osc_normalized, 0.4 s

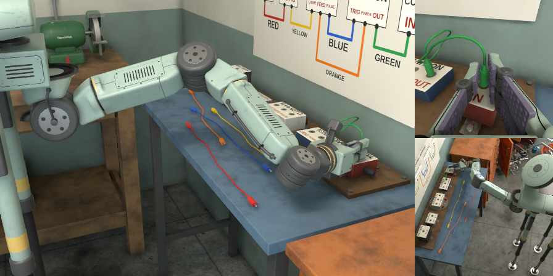R 894 -278 82, 90 41 -13, 41 -91 1, 11. Base. Camera 235 -1085 542, 30 86 -41, 94 -33 -1

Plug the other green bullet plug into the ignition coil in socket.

[0.003, 0.000, -0.087, -0.020, 0.034, -0.001, 1.00, 0.000, 0.000, 0.000]
